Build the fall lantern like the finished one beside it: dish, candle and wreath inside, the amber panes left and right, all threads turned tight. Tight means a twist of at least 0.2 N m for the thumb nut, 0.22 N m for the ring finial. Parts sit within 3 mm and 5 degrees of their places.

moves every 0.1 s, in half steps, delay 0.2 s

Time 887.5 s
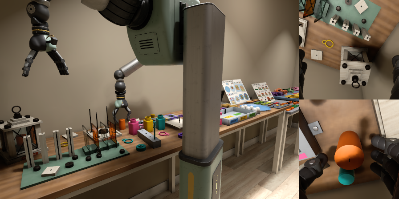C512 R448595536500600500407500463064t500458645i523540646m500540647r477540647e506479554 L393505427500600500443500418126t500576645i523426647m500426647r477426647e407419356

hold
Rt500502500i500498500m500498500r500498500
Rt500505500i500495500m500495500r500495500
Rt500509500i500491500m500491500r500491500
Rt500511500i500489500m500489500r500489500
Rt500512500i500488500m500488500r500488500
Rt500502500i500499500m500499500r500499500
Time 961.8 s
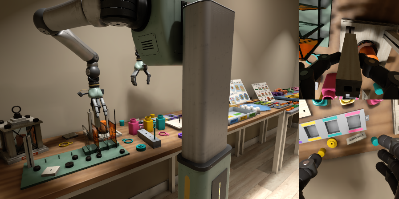C512 R484530545500600500411500455085t500449645i523549647m500551647r477549647e552432555 L420563489500600499435501576017t500518643i523423645m500484646r477422645e399454429

L501454498
L500454500
L502454499
L501456498
L501456498
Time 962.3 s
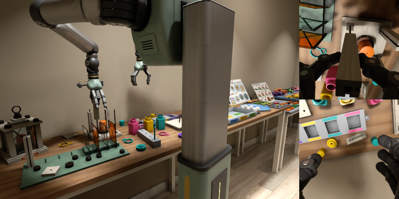C512 R483530545500600500411500455085t500449645i523549647m500551647r477549647e552432555 L420551489500600499435501576017t500518643i523423645m500484646r477422645e398448427

L499454498
L502456499
L509470504500502500500
L517484508502504499500
L515492509
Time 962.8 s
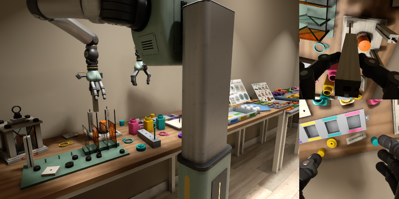C512 R483529545500600500411500455085t500449645i523549647m500551647r477549647e552432555 L420540489500600499436501577017t500518643i523423645m500484646r477422645e398442425

L509494504
hold
hold
L501500498
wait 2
L501498498
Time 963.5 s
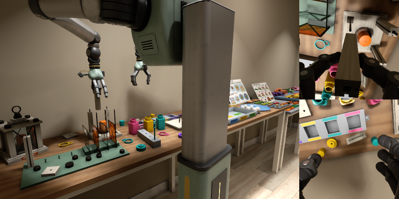C512 R483530545500600500411500455085t500449645i523549647m500551647r477549647e552432555 L422539491501600500437500577017t500518643i523423645m500484646r477422645e399442426

L498500494
L494506491498500499500
L489510490496500499500
L489510490496500499500e504500509
L492508492
L497504495
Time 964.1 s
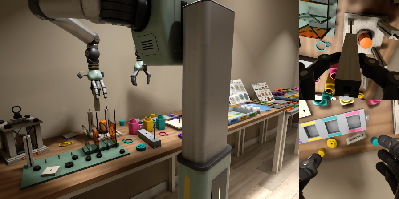C512 R483530545500600500411500455085t500449645i523549647m500551647r477549647e552432555 L420541490501600498437503577017t500518643i523423645m500484646r477422645e399442426

L501504496
L503508497
L501510498
L501510498
L501508498
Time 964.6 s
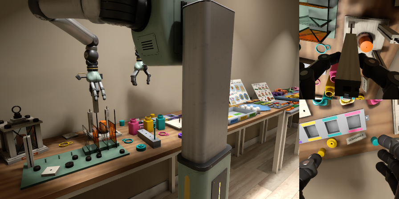C512 R484529545500600500411500455085t500449645i523549647m500551647r477549647e552432555 L420543489501600497437503577017t500518643i523423645m500484646r477422645e399443426

L501504498
hold
hold
L501506498
L501514498
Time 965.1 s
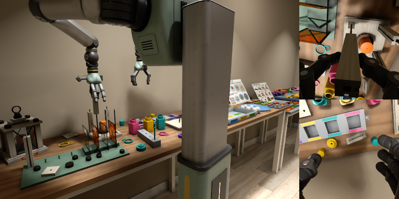C512 R483530545500600500411500455085t500449645i523549647m500551647r477549647e552432555 L420545489501600497437503577017t500518643i523423645m500484646r477422645e399444427

L501516498
L501514498
L501508498
hold
hold
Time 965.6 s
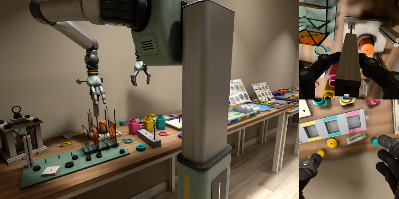C512 R483530545500600500411500455085t500449645i523549647m500551647r477549647e552432555 L420549489501600497437503577017t500518643i523423645m500484646r477422645e399446427

L501516498
L499536498
L499552498
L501560498
L501564498
L501568498
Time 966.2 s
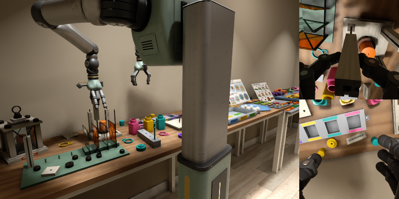C512 R483530545500600500411500455085t500449645i523549647m500551647r477549647e552432555 L419558489501600497437503577017t500518643i523423645m500484646r477422645e399453429

L501572496
L501568498e512542522
L501558498e512534522
L501546498
L501532498
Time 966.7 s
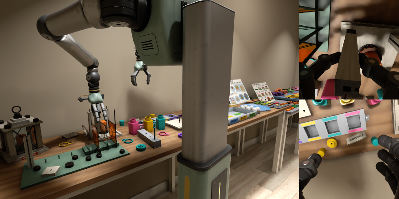C512 R484530545500600500411500455085t500449645i523549647m500551647r477549647e552432555 L419575489502600497437503577017t500518643i523423645m500484646r477422645e401462432

L501520498
hold
hold
hold
hold
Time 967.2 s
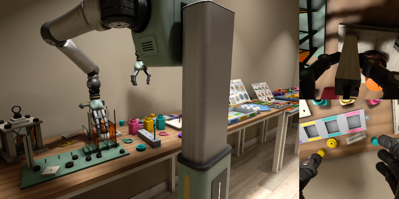C512 R484529545500600500411500455085t500449645i523549647m500551647r477549647e553433555 L419582489501600497437503577017t500518643i523423645m500484646r477422645e402467434

L499504496498500501500t500484493m500524490
Lt500501500m500501500
Lm500500501
Lt500501500m500500499
Lm500500499
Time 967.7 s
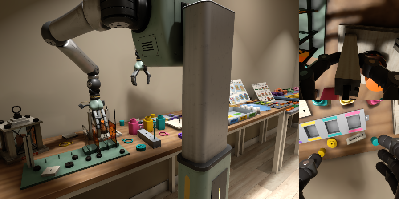C512 R484530545500600500411500455085t500449645i523549647m500551647r477549647e553433555 L419583489501600497437503577019t500519644i523423645m500483646r477422645e402467434

L501498498t500501500m500500499
Lt500505500i500498499m500496500r500498499
Lt500511500i500487493m500490500r500487493
L501498498t500513501i500486492m500488501r500483491
Lt500508501i500486492m500492501r500484490
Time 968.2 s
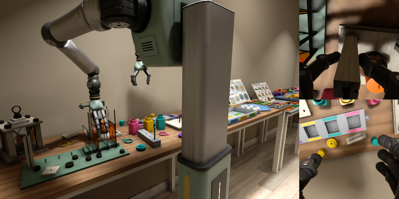C512 R483530545500600500411500455085t500449645i523549647m500551647r477549647e553433555 L419583489501600496437504577025t500522644i523422645m500480646r477422645e402467434

Li500488492r500487491
Li500490493m500499500r500494495
L501486498i500491493
L501464498r500496496
L499440498r500496496
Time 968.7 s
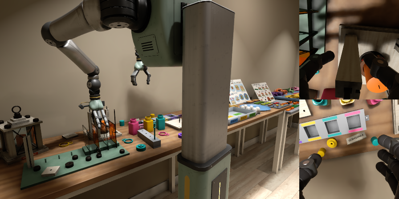C512 R483530545500600500411500455085t500449645i523549647m500551647r477549647e553433555 L419583489501600496437504577044t500532645i523402633m500470647r477402633e402466434

L501424498
L498416492i500499499
L489416482
L473436460500502500500
L453462432e473468428
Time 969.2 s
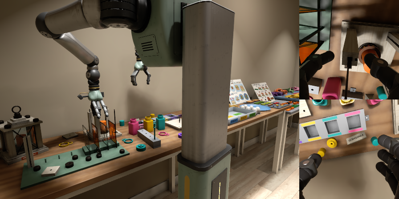C512 R484530545500600500411500455085t500449645i523549647m500551647r477549647e553433555 L419565488501600497437503577044t500532645i523398630m500470647r477398629e399455428

L439482408502502499500e472476410
L433492402502502499500e474490399
L433496402502504499500e483496403
L435498401
L436496405501502502500
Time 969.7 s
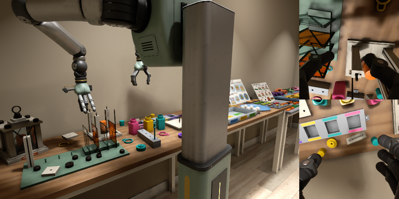C512 R483529545500600500411500455085t500449645i523549647m500551647r477549647e553433555 L404557468501600498438502579044t500532645i523398629m500470647r477398629e392449403

L436496407501502502500
L436498405501504502500e505516400
L436498405
L435498403501502502500
L436498405502502501500
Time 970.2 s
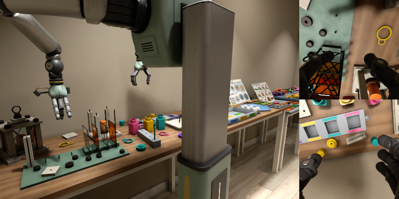C512 R483529545500600500411500455085t500449645i523549647m500551647r477549647e553433555 L386557442500600499441501581044t500532645i523398629m500470647r477398629e393451375

L440504412
L448516420501502502500
L462528442
L482534470
L496528493
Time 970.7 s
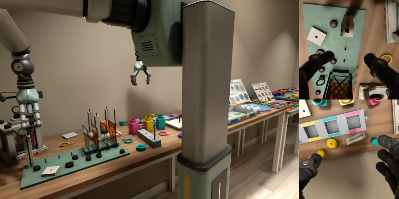C512 R483529545500600500411500455085t500449645i523549647m500551647r477549647e552433555 L370560419500600501442499581044t500532645i523398629m500470647r477398629e398455358

L502512499
hold
L504496499500502500500
hold
L502498499500500500500
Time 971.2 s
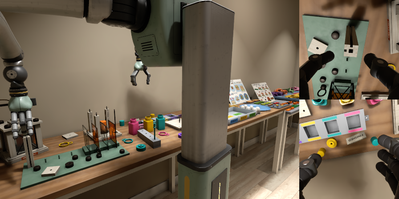C512 R483530545500600500411500455085t500449645i523549647m500551647r477549647e552433555 L368565417499600501442499582044t500532645i523398629m500470647r477398629e398456359

L502508501e496512509
Re496500499 L503524503e497520511
L504538501500502500500e494522516
L502544501
L502544501
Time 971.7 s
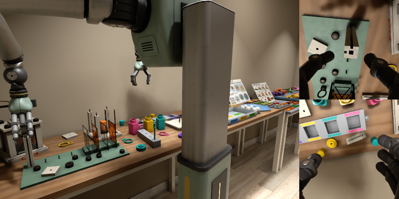C512 R483529545500600500411500455085t500449645i523549647m500551647r477549647e552433555 L368569417500600501443499582044t500532645i523398629m500470647r477398629e397459360

L502544501
L502542501501502502500
L502538499
L502526501
L502510499
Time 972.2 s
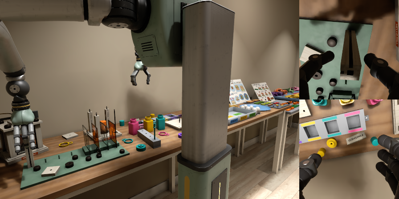C512 R483529545500600500411500455085t500449645i523549647m500551647r477549647e552433555 L368581418499600501444499583044t500532645i523398629m500470647r477398629e395464365

hold
hold
hold
hold
L505496503
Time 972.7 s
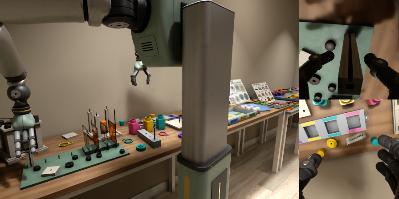C512 R483529545500600500411500455085t500449645i523549647m500551647r477549647e552433555 L367584418499600501444499583044t500532645i523398629m500470647r477398629e395464366

hold
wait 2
Lt500497500m500504500
Lt500493500m500507500
Lt500490500m500510500
Lt500488500m500511500
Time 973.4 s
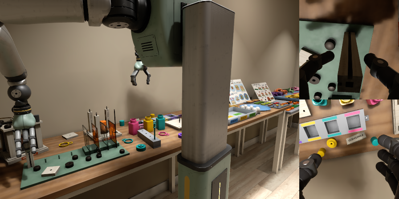C512 R483529545500600500411500455085t500449645i523549647m500551647r477549647e552433555 L368584418499600501444499583042t500531645i523398629m500471647r477398629e395464366

Lt500489500m500510500
Lt500492498i500502502m500512496r500502502
Lt500482492i500505505m500528486r500504503
Lt500472485i500506505m500542473r500506505
L504484499t500472485i500506505r500506505
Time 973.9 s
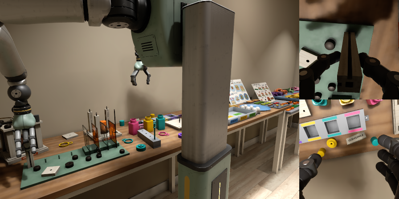C512 R483529545500600500411500455085t500449645i523549647m500551647r477549647e552433555 L368584418499600501444499583020t500520645i523398630m500483646r477398630e395464366

L502460499t500471484i500506505m500543472r500506505
L502430501i500506505r500506505
L504404501t500471485i500507505r500507505
L514394513500506500500m500544471r500507504
L532402535499518498500r500507504
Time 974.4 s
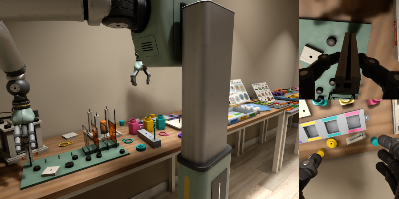C512 R483530545500600500411500455085t500449645i523549647m500551647r477549647e552433555 L368573418499600501444499583017t500518643i523407637m500484645r477407637e397460360

L552426559499530498500i500503502r500507504e490472525
L570452579498538501500i500503502r500507504e480474551
L581470590498542501500i500503502r500507504
L582476592500544500500
L581476590499544498500r500504502
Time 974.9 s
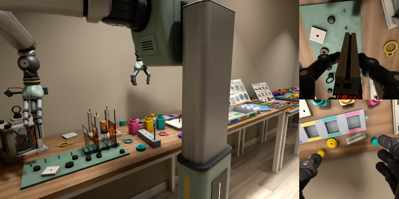C512 R483529545500600500411500455085t500449645i523549647m500551647r477549647e552432555 L380553432499600501465499594017t500518643i523413641m500484645r477417643e395454367

L583476588499544498500e484480597
L583476588500544500500
L584474592502546499500
L583476590501544498500e506464612
L581478588500544500500e514460616
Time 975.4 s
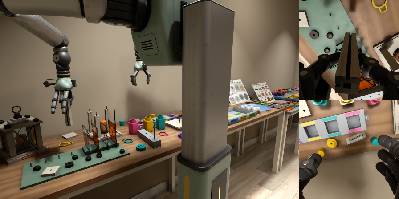C512 R483529545500600500411500455085t500449645i523549647m500551647r477549647e552432555 L402547456499600500507500600017t500518643i523414642m500484645r477422645e391449392

L581478588500544500500e522474616
L583478590502544499500e526484607
L581480588502544499500e534486605
L581478588500544500500
L576480584500542500500
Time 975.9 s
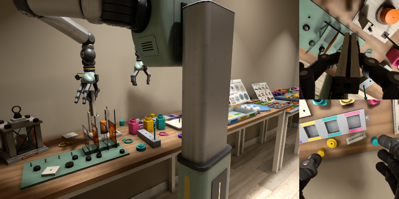C512 R483530545500600500411500455085t500449645i523549647m500551647r477549647e552432555 L424542481499600501547500588017t500518643i523414642m500484645r477422645e397442422

L575482582502540499500
L561486567502534499500
L542492543502524499500
L523496523502514499500
L510498508
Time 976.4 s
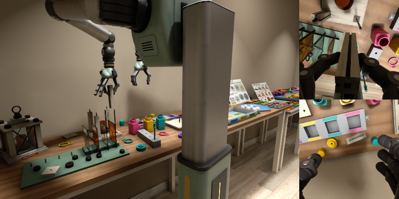C512 R484530545500600500411500455085t500449645i523549647m500551647r477549647e552432555 L443538502499600501575500566017t500518643i523414642m500484645r477422645e409439443

L504498501
L501498498500500500500
hold
hold
hold
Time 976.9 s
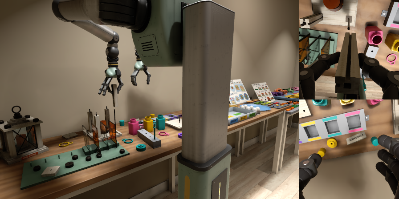C512 R483530545500600500411500455085t500449645i523549647m500551647r477549647e553432555 L445538505499600501578500563017t500518643i523414642m500484645r477422645e411439445

hold
L499500496
L498500494
L498500494
hold
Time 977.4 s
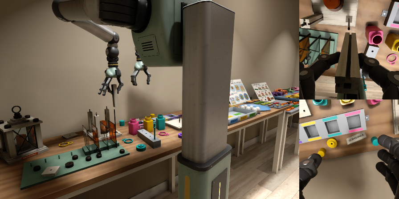C512 R484530545500600500411500455085t500449645i523549647m500551647r477549647e553432555 L445538505499600501578500563017t500518643i523414642m500484645r477422645e411439445

hold
L497504503499502502500
L492510508
L490512511499502502500
L492512510497502505500
L495510505
